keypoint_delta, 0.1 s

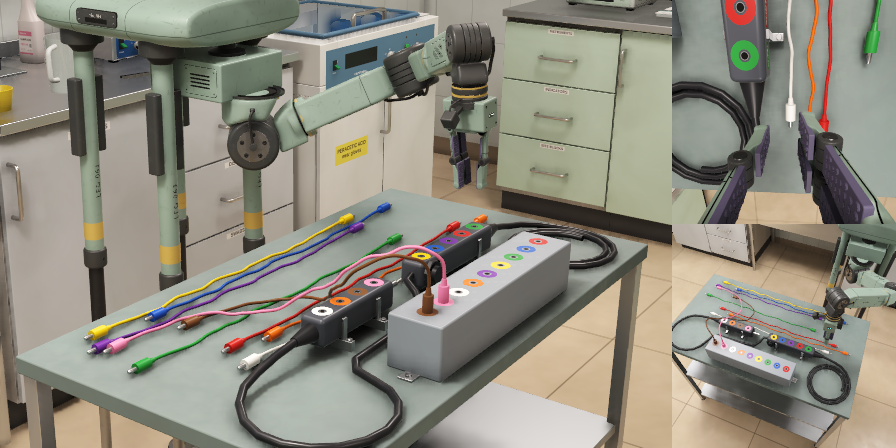R 252 598 1941, 7 100 1, -81 6 59, 26. Base. Camera 1576, 0 33 94, 100 -1 0

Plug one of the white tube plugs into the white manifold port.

R504510502499500517502496521 B500500500
